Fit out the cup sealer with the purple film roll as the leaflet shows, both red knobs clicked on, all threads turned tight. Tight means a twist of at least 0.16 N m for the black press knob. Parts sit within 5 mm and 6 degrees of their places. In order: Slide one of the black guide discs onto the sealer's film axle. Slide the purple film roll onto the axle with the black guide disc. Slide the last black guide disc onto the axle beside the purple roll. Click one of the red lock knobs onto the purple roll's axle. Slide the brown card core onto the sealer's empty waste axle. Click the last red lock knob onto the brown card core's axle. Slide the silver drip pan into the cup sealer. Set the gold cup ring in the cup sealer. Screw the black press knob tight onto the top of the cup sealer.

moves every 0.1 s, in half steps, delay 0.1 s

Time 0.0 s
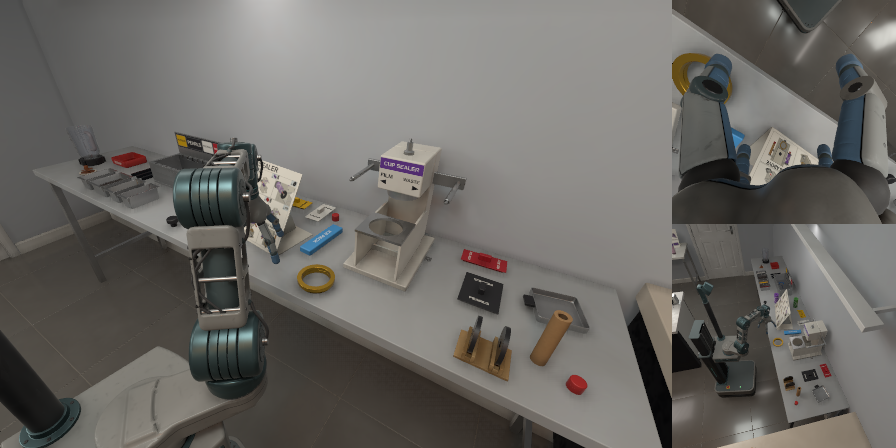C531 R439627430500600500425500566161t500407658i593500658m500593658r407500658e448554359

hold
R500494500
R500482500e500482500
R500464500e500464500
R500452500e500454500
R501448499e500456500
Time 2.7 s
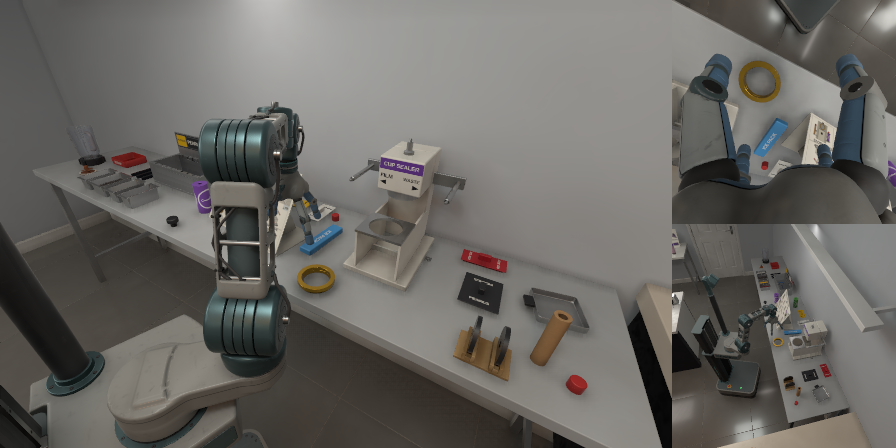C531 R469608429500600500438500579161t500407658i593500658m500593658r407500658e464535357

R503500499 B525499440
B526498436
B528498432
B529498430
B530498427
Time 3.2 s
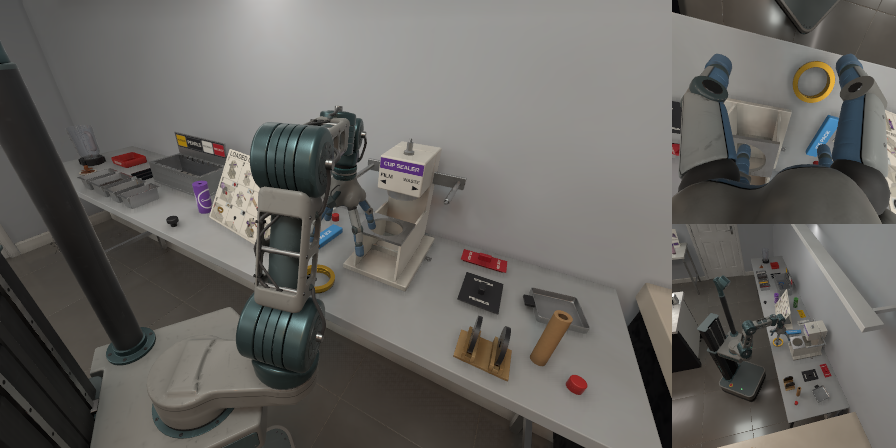C531 R506608419500600500459500591161t500407658i593500658m500593658r407500658e484535351

B532497424
B533497422
B533497421
B533497420
B534497419
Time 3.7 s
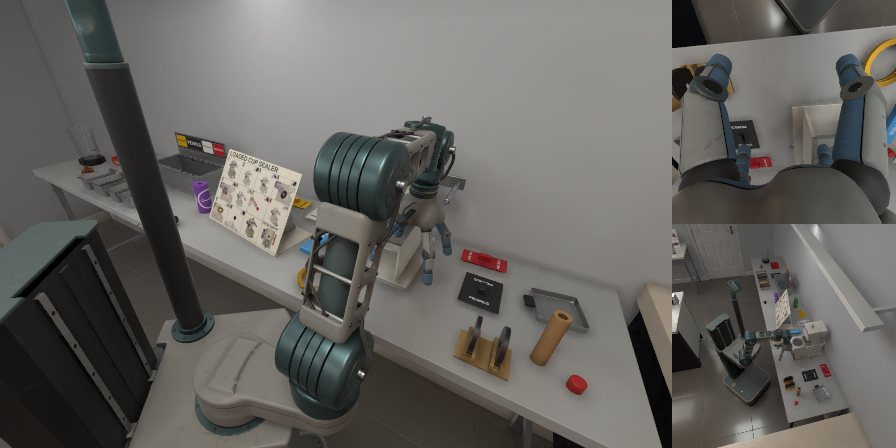C531 R548609395500600500488500599161t500407658i593500658m500593658r407500658e506535336

R500500498 B535497419
B534497418
B534497418
B534497419
B533497421
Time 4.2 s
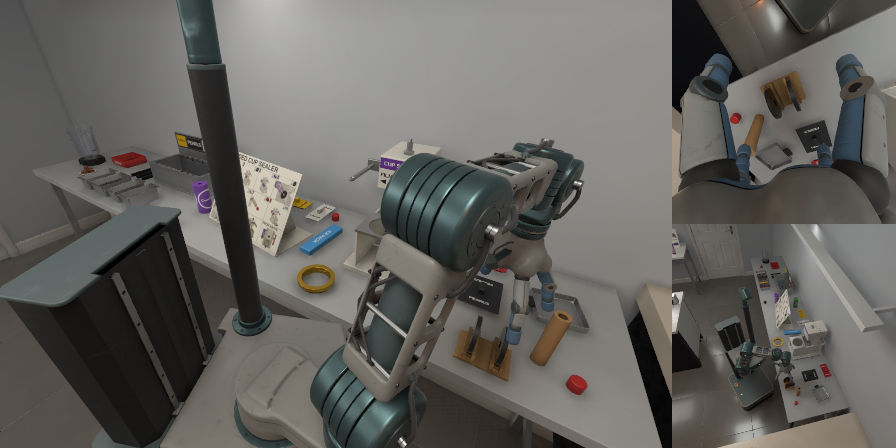C531 R582608357500600500520500598161t500407658i593500658m500593658r407500658e524535314

B532497422
B532497424
B531497427
B530497430
B528497433
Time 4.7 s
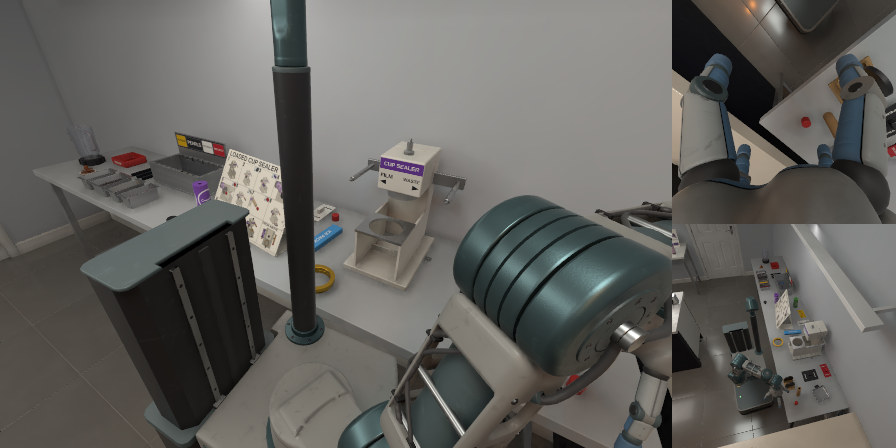C531 R602609312500600500549500587161t500407658i593500658m500593658r407500658e534535289

B526497437
B525498441
B524498446
B522498450
B519498454
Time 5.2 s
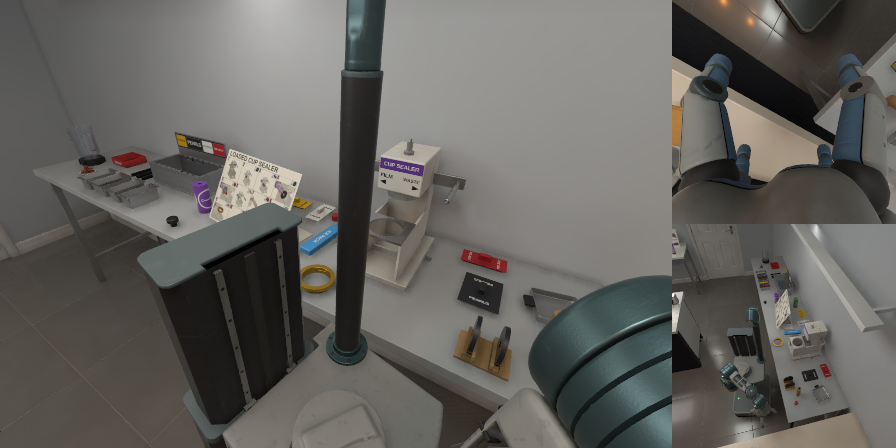C531 R607609272500600500569500573161t500407658i593500658m500593658r407500658e535535267

B517498459
R500500503 B515498464
B513498469
B511499475
B509499480
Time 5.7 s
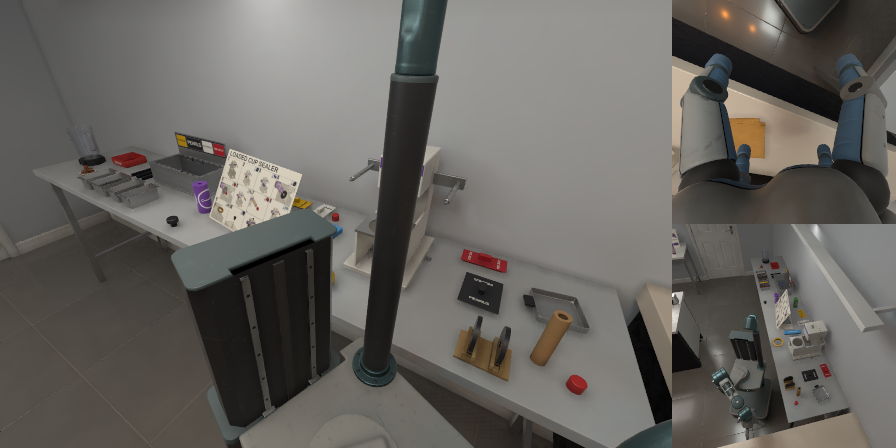C531 R605609247500600500580500561161t500407658i593500658m500593658r407500658e534535253

B506499485
R501498503 B504499490
B501499494
hold
hold
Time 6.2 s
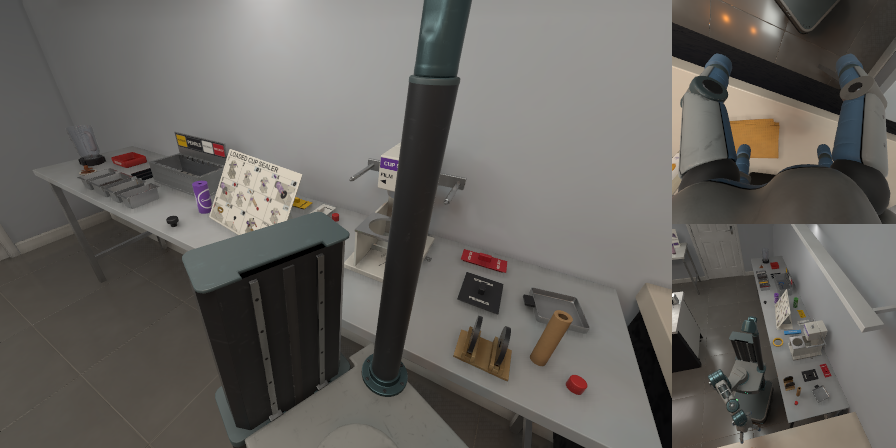C531 R605608239500600500582500557161t500407658i593500658m500593658r407500658e533535249

hold
hold
hold
hold
hold
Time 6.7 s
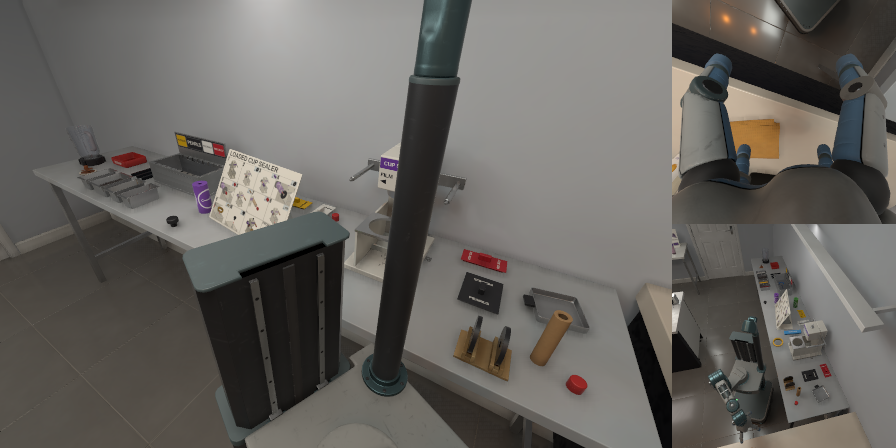C531 R604608239500600500583500556161t500407658i593500658m500593658r407500658e533535249

B498500501
B493500504
B485500508
B475500510
B467500510
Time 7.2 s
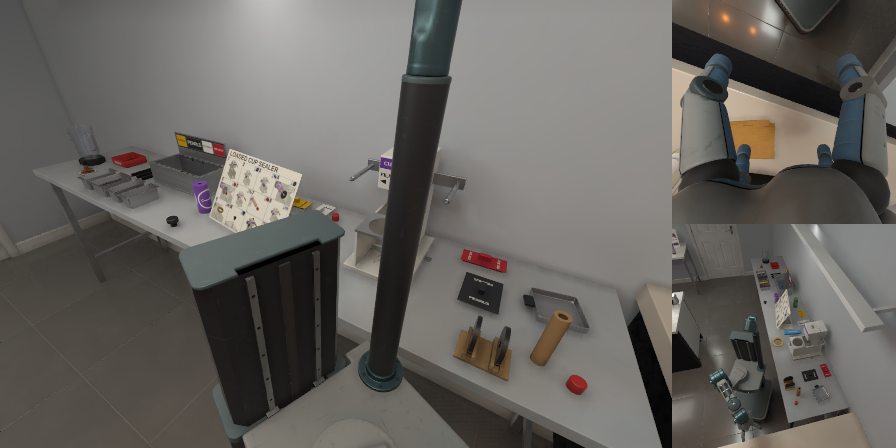C531 R604609244500600500581500559161t500407658i593500658m500593658r407500658e532535252

B460500512
B453500516
B447500520
B442500524
B438500528
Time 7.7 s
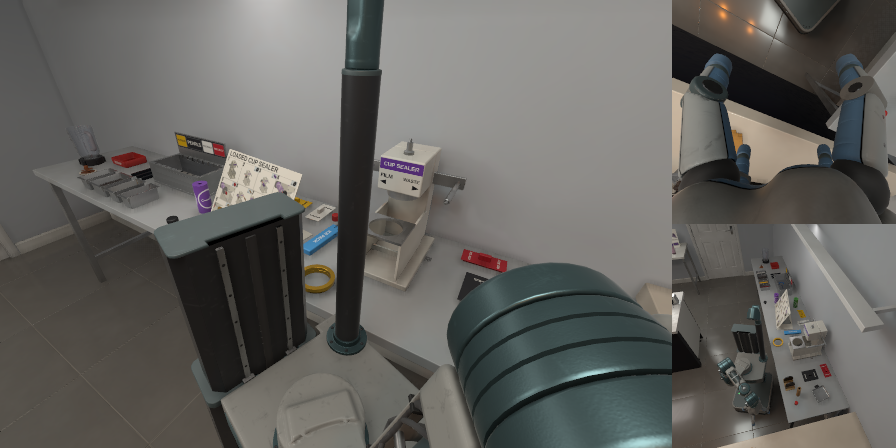C531 R594608272500600500576500565161t500407658i593500658m500593658r407500658e522535274

R500500503 B434500531
B432499534
B432499536
B433499535
B435499534
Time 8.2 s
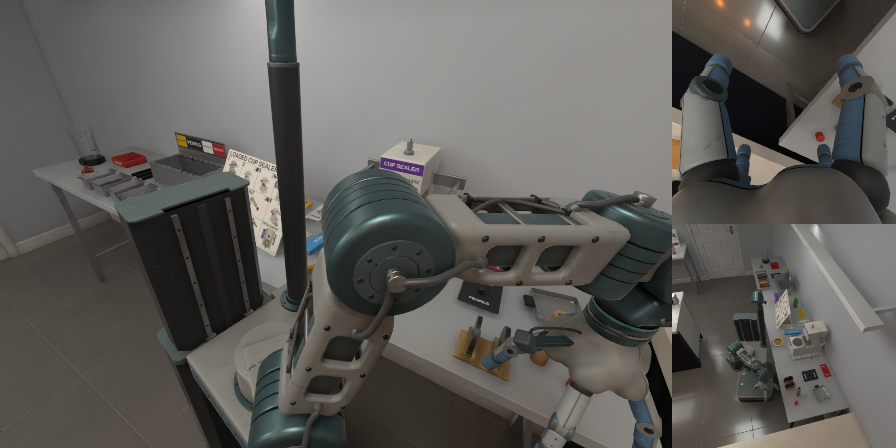C531 R574608314500600500567500574161t500407658i593500658m500593658r407500658e503535307

B437499534
B440499533
B445499530
B452499527
B459500522
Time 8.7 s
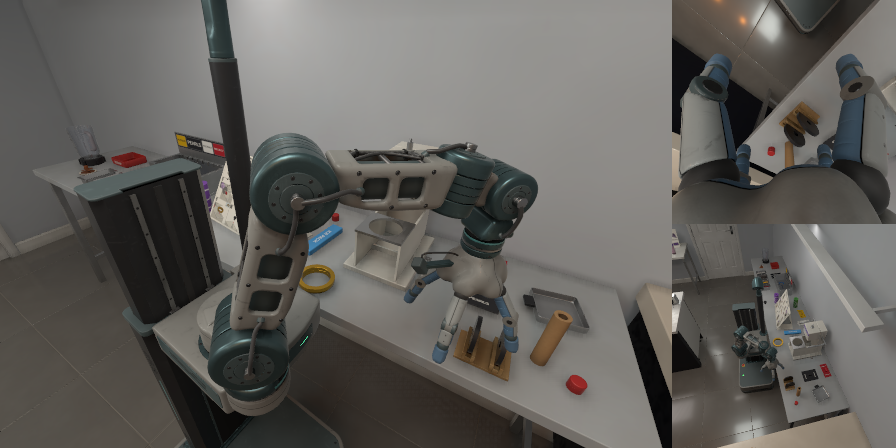C531 R551608351500600500558500582161t500407658i593500658m500593658r407500658e482535335

B465500518
R499500496 B473500515
R500500497 B482500512
B491500506
hold
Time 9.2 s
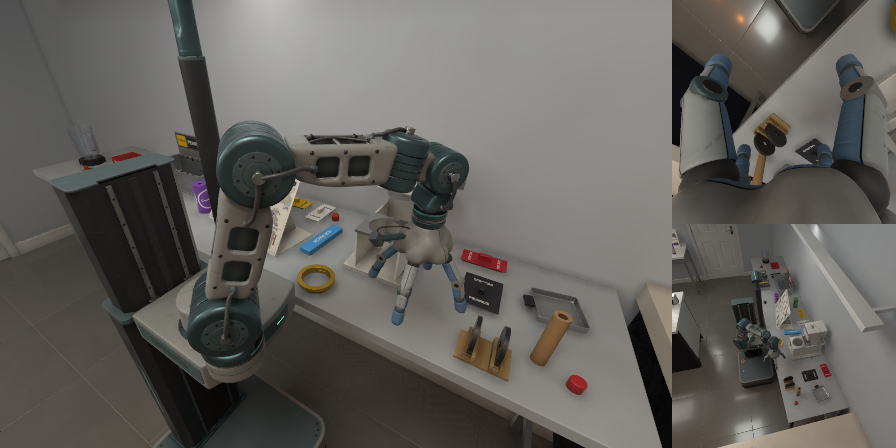C531 R538608368500600500552500585161t500407658i593500658m500593658r407500658e469535348

hold
hold
hold
E502500
E515503
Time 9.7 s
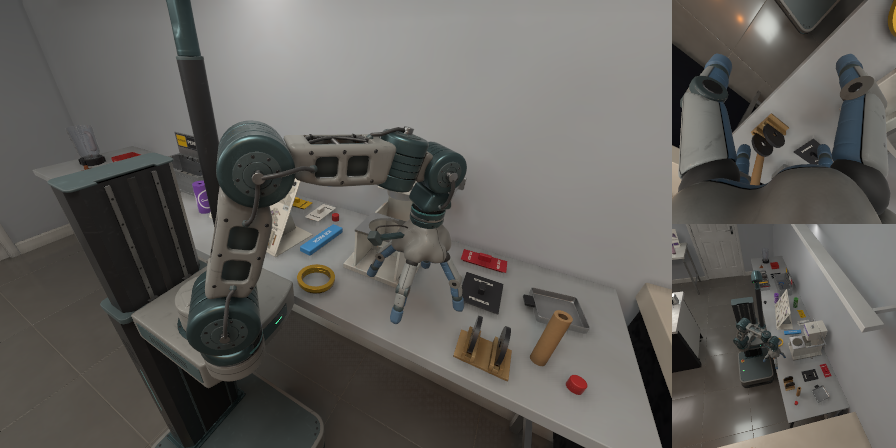C531 R538608369500600500552500585161t500407658i593500658m500593658r407500658e469535348

E540509
E572517
E603524
E628530
E644533
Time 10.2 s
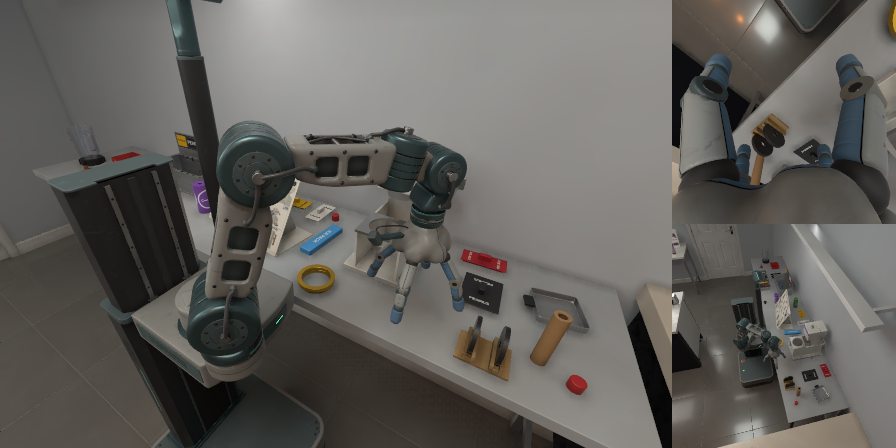C531 R538608369500600500552500585161t500407658i593500658m500593658r407500658e469535348

E650534
E644533
E628529
E603523
E570516
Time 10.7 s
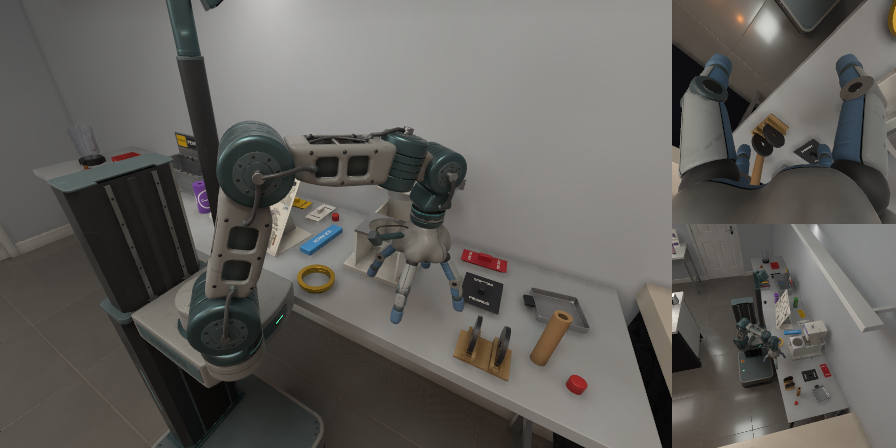C531 R538608369500600500552500585161t500407658i593500658m500593658r407500658e469535348

hold
hold
hold
hold
hold
hold
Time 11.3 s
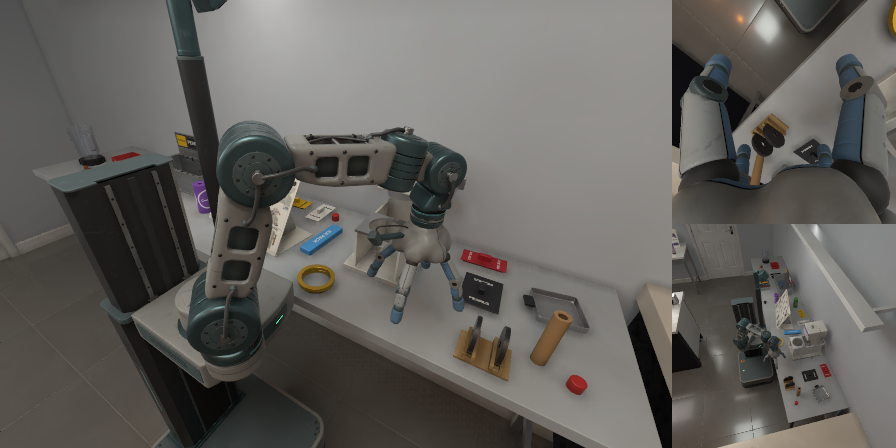C531 R538608369500600500552500585161t500407658i593500658m500593658r407500658e469535348

hold
R520506501500508500500t500511500i490500500m500490500r510500500
R541514501500518500500t500512500i488500500m500488500r512500500
R561524502500526500500t500511500i489500500m500489500r511500500
R571528503500532500500t500510499i490500499m500490499r510500499
R577530502498536499500t500511500i489500500m500490500r510500500
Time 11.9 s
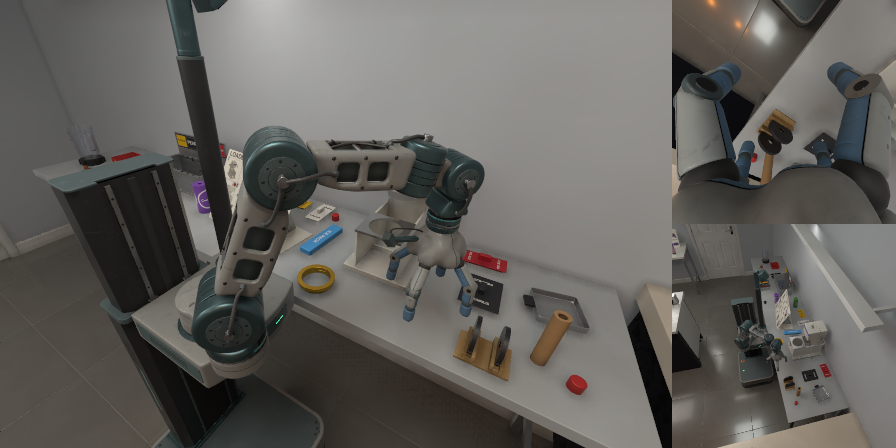C531 R547612369500600500564500577142t500420658i581500658m500581658r419500658e476537350

R580534502498536499500t500511500i489500500m500489500r511500500
R577534502498536499500t500512500i489500500m500489500r511500500
R574534502501536498500t500511500i489500500m500489500r511500500
R571536503500534497500t500511500i489500500m500489500r511500500
R570536501500534497500t500512500i489500500m500489500r511500500
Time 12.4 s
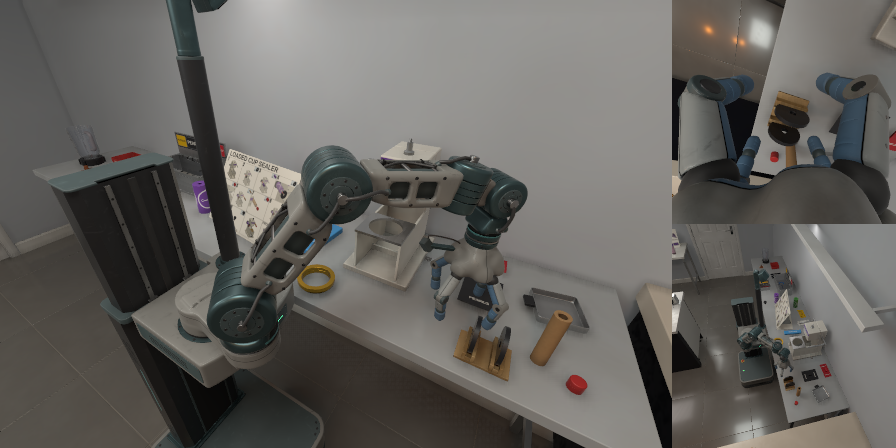C531 R567621370499600500586501551108t500438658i565500658m500565658r435500658e496546356

R566534503500534497500t500512500i489500500m500489500r511500500
R560532504500534497500t500512500i488500500m500488500r512500500
R547528500500526497500t500512500i488500500m500488500r512500500
R533520502501518498500t500513500i488500500m500488500r512500500
R516510500500510500500t500506500i487500500m500487500r513500500
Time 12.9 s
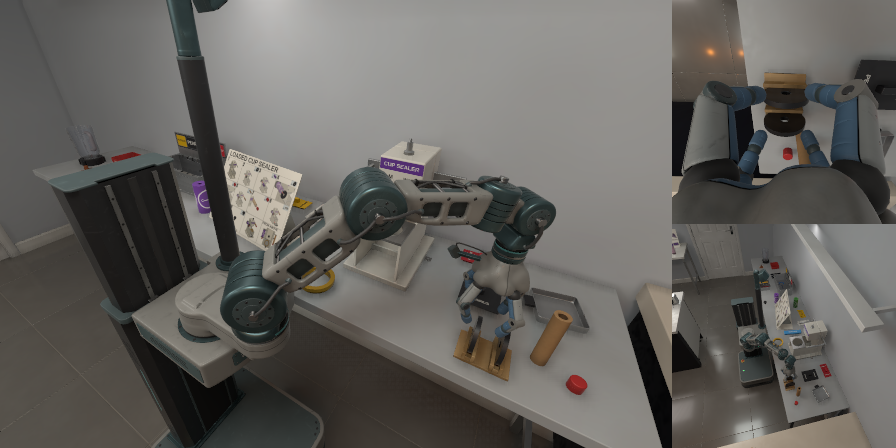C531 R583629370500600500597500526072t500457658i548500658m500548658r452500658e511556361

Rt500506500i489500500m500488500r512500500
Rt500506498i492500498m500492498r508500498
Rt500503500i496500500m500496500r504500500
Ri498500500
R500506500t500503500i496500500m500496500r504500500
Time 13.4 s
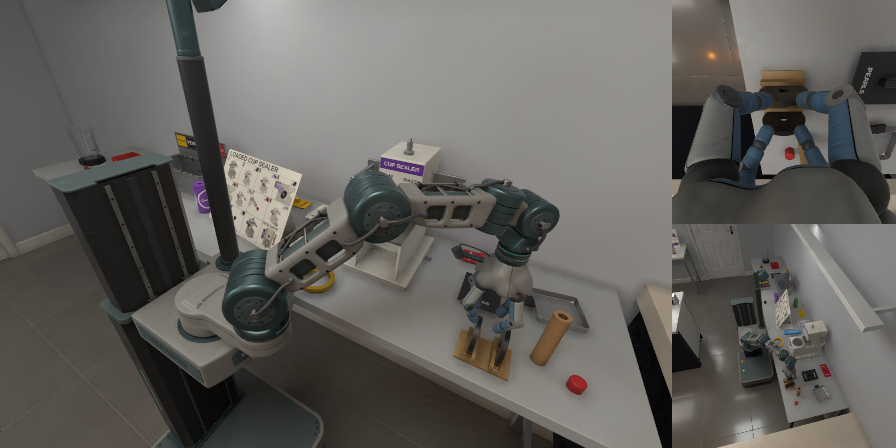C531 R584630370500600500597500523050t500466657i535500657m500535657r465500657e513558361

R501518498t500505500i495500500m500495500r505500500
R501528498501500498500t500505500i495500500m500494500r506500500
R501530498t500504500i495500500m500495500r505500500
R498530499t500505500i495500500m500495500r505500500
R500530500t500500501i495500500m500495500r505500500
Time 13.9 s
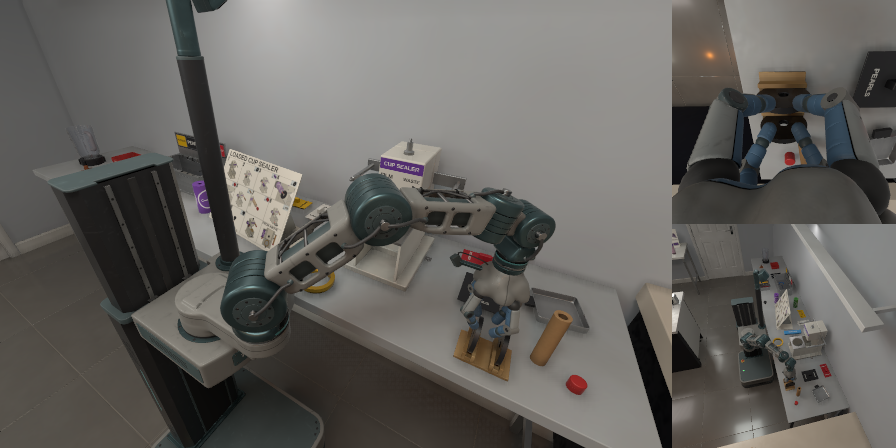C531 R584636370500600500597499523037t500472657i528500657m500528658r472500658e513559361

R500522500t500498500i495500500m500495500r505500500
R498510499t500498500i498500500m500495500r505500500
Ri501500500m500495500r505500500
Rm500495500r505500500
Rm500495500r505500500
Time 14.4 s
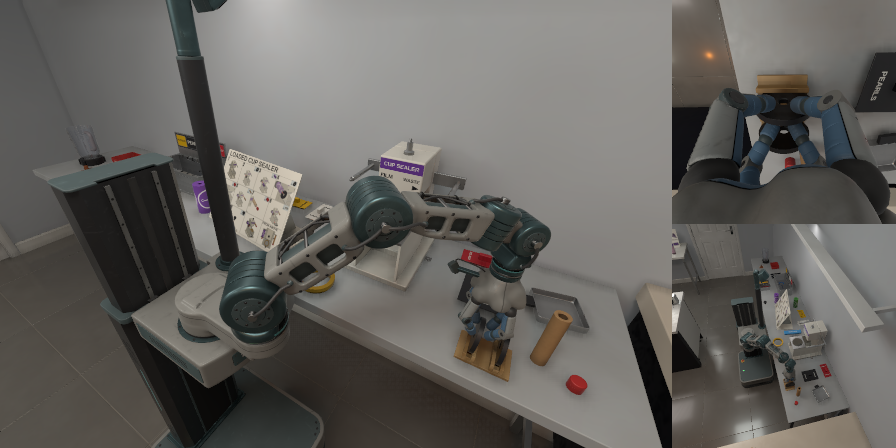C531 R584640370500600500597500523031t500472658i525500658m500521658r479500658e514560360

Rm500495500r505500500
Rm500495500r505500500
Rm500495500r505500500
Rm500495500r505500500
Rm500495500r506500500
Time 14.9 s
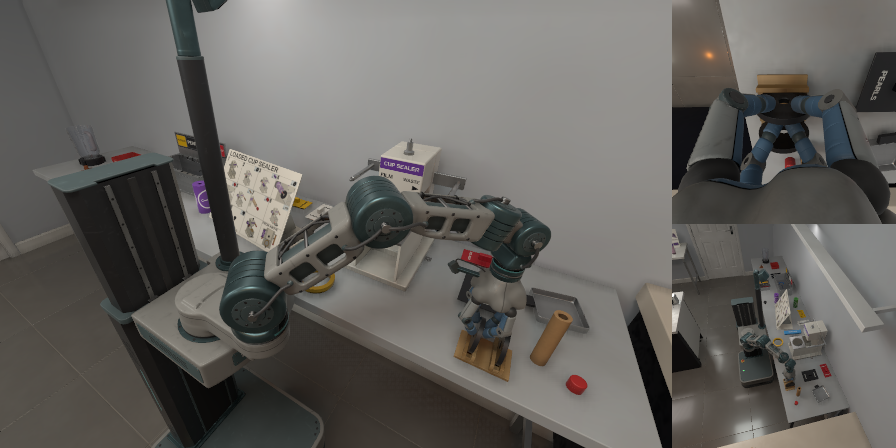C531 R584640370500600500597499523023t500472658i526500658m500514658r486500658e514560360

Rm500494500r506500500
Rm500494500r506500500
Rt500503499i495500498m500494497r506500497
Rt500509496i486500494m500486491r514500491
Rt500514494i478500490m500478485r522500485
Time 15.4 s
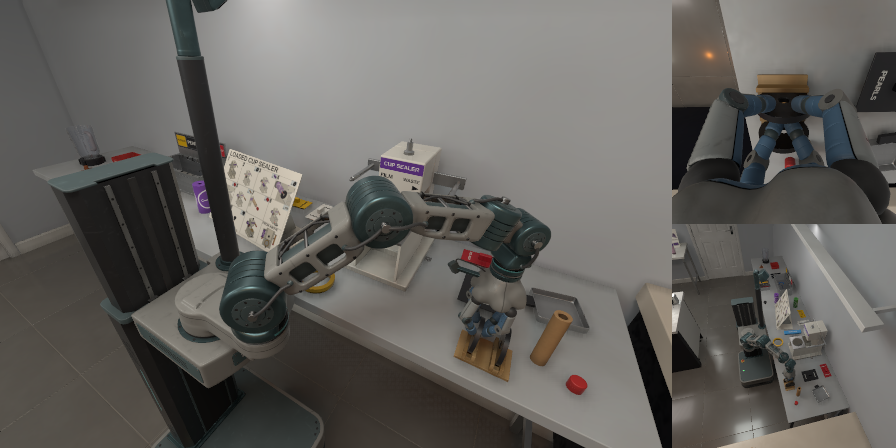C531 R584640370500600500597499523019t500473657i526500657m500511659r489500659e514560360

Rt500514494i478500489m500477484r523500484
Rt500512495
Rt500511495
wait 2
R500478500
R500456500500498500500
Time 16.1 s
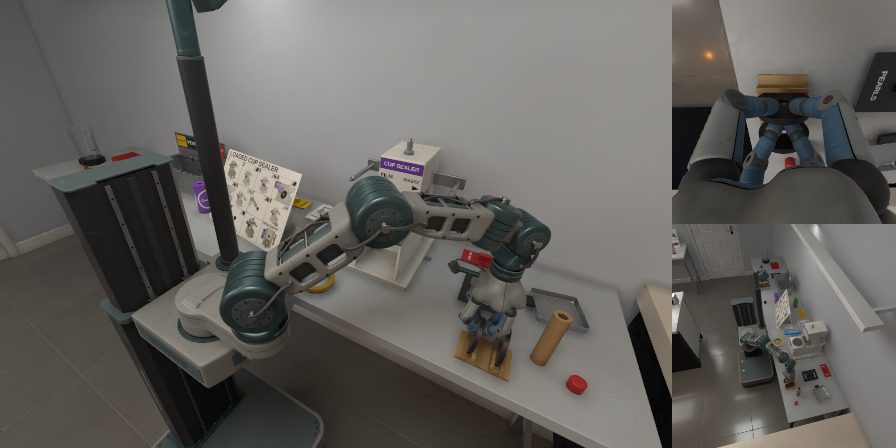C531 R584639370500600500597500523015t500476656i523500656m500510657r490500658e514560360

R496444505500494500500
R489442509500490500500
R474434528501480498500
R454426545501470498500
R440428559501466498500e447460507
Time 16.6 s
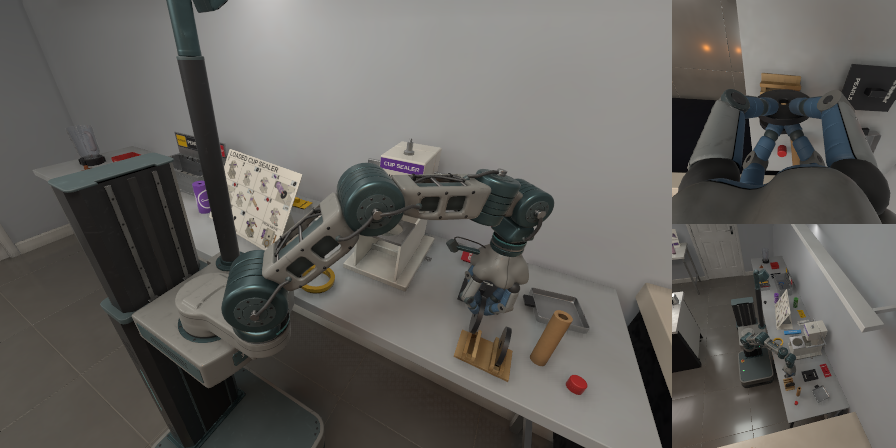C531 R580624374501600501594498534015t500476656i523500656m500510657r490500658e510554361

R436434563501464498500e447464507
R433442566501464498500e448466508
R432446571501464498500
R431452575500462500500t500510496i480501490m500476484
R431456575500462500500
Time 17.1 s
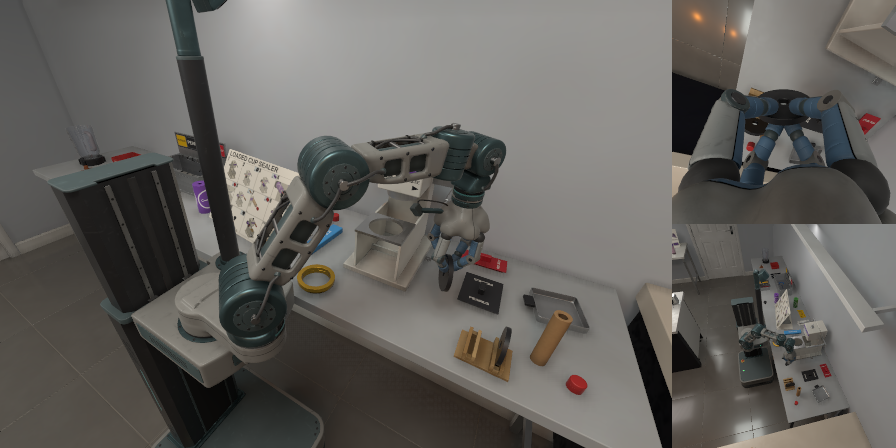C531 R563607391503600502578496563015t500476656i523500656m500510657r490500658e495544364

R431460578500462500500
R428462578500462500500i480501490
R429464581501462498500i480501490
R430468582501462498500i480501490
R430472582500462500500i480502490
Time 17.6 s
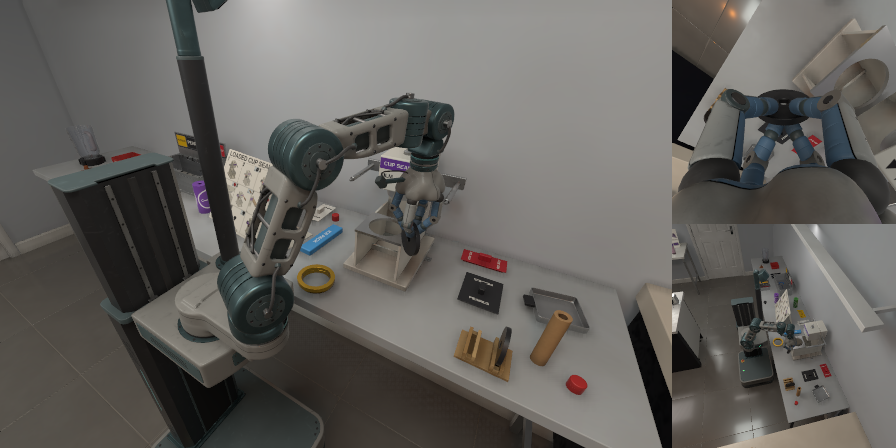C531 R544597413504600504551495586015t500476656i523500656m500510657r490500658e484539368

R430476585500462500500i480502490
R430478585500462500500i480502490
R430480585500462500500t500509496i480502490
R432484586498462499500i480502490
R435488589498462499500i480502490
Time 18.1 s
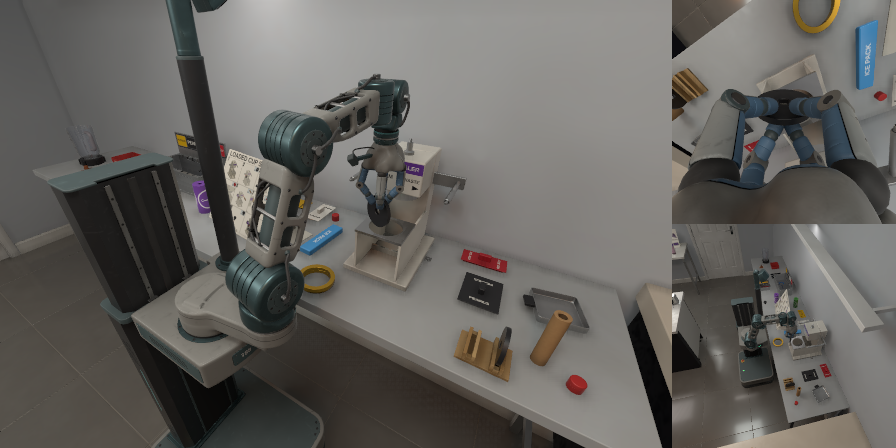C531 R526590435504600504518495598015t500476656i523500656m500510657r490500658e479536376

R435488589498462499500i480502490m501476483
R438488592500462500500i480502490e485494561
R444490594501462498500i480502490e486492566
R452492590500466497500i480502490
R476494569498476499500i480502490m501475483
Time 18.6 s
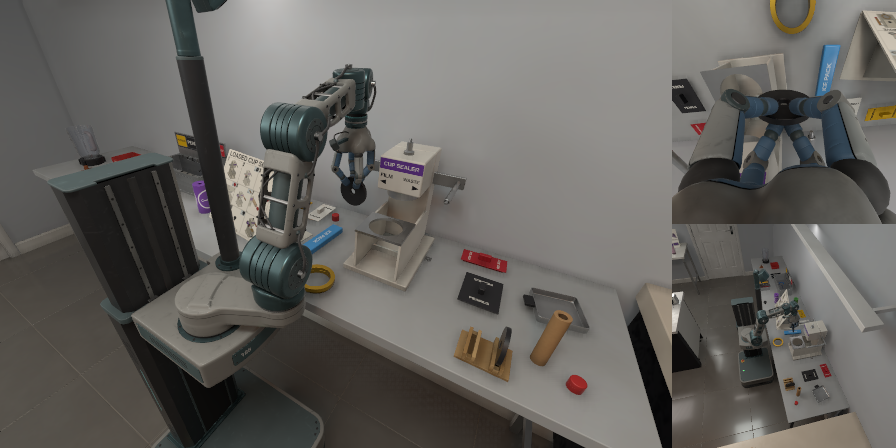C531 R510586460504600505483496599015t500476656i523500656m500510657r490500657e477536391

R494498545500486500500i480502490m501475483
R501498524i480502490m501475483
R502498510i480502490m501475483
Ri480502490m501475483
Ri480502490m501475483
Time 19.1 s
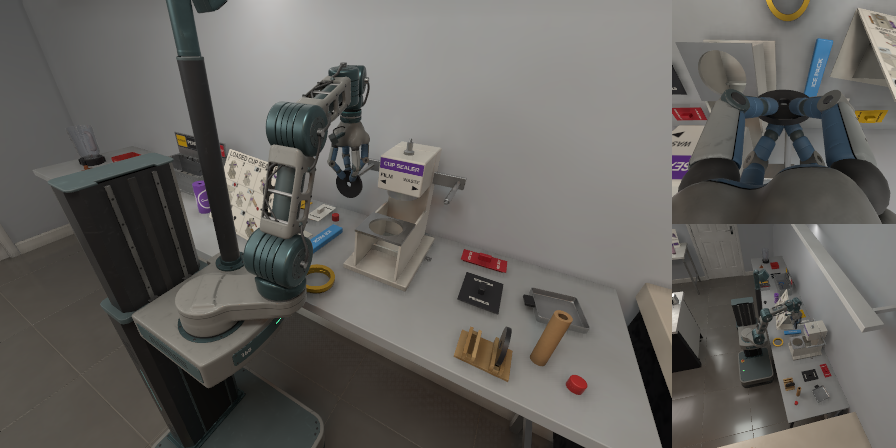C531 R508586469503600505475496597015t500476656i523500656m500510657r490500657e478537401

Ri480503490m501475483
Ri480503491m501475483
Ri481503491m501475483
R499498504t500506498i485503493m501479486r519500489
R497498513t500504499i488503495m501481488r516500491
R498500521500498500500t500503499i490503495m501483489r514500492
R499500526t500502499i491503496m501485491r512500493
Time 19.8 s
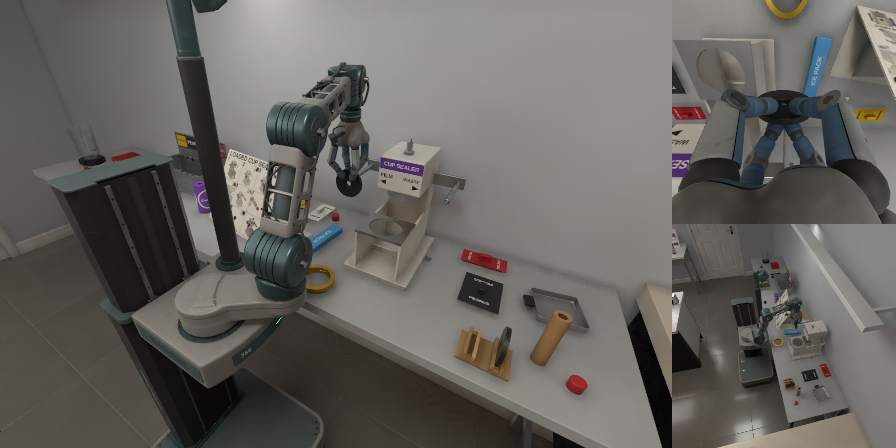C531 R508586470503600505475496597016t500476656i523500657m500510657r490500658e478537402

R505500525t500502500i492503497m501486492r511500494
R509500523i493503497m501487492
R513498522t500501500i493503498m500488493r510500495
R515498523i494503498
R515500523i494503498r509500495
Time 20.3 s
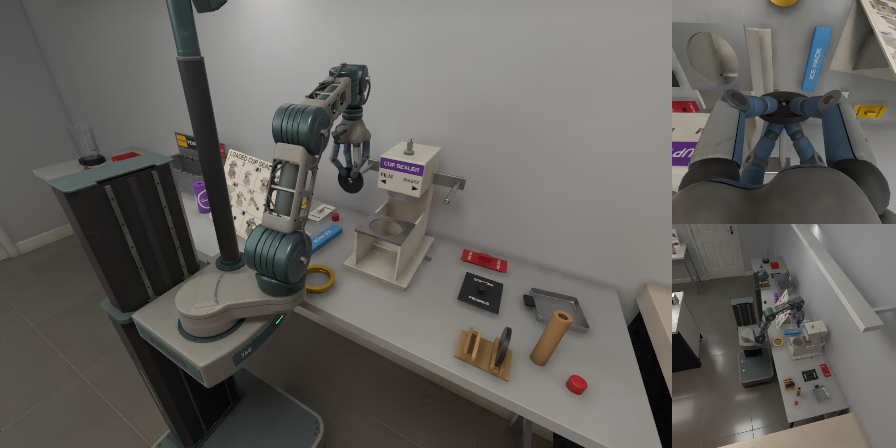C531 R510586477503600505474496596017t500475657i524500657m500510657r490500658e479539409

R515500523i494503497m500489494
R518498528i494503497
R521500534i494503497
R525500542503500497500i494503498
R529500546507500495500i494503498
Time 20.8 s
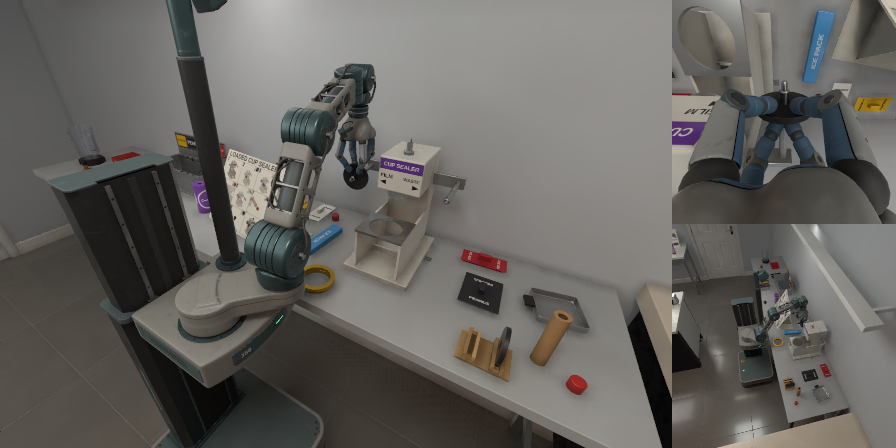C531 R515586485503600505474496596017t500475657i524500657m500510657r490500658e481543419

R531500550511500493500i494503498
R531500550511500493500i494503498
R531500550511500493500i494503498
R531500550512500492500i494503498
R531500550512500492500i495503498
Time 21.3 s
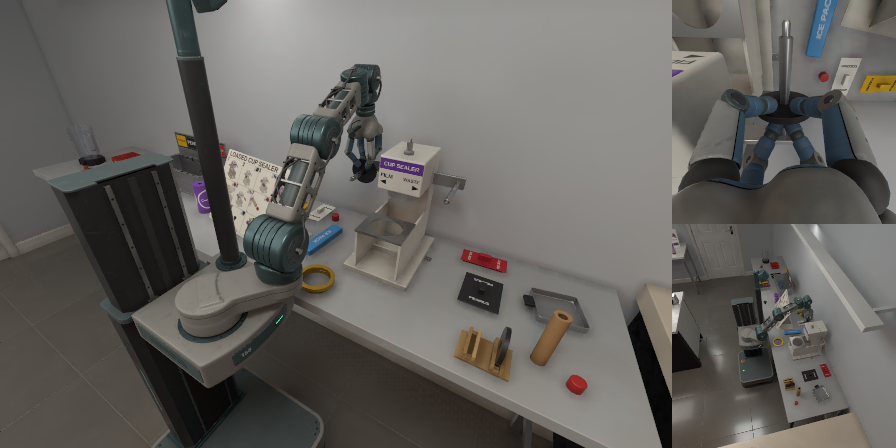C531 R523586498508599514474489596017t500475657i524500657m500510657r490500658e485548430

R531500550511500493500i495503498
R526502543510500495500i495503498
R521502534508500494500i495503498
R514500520i495503498
R508502512i494502498m500492496r508500496
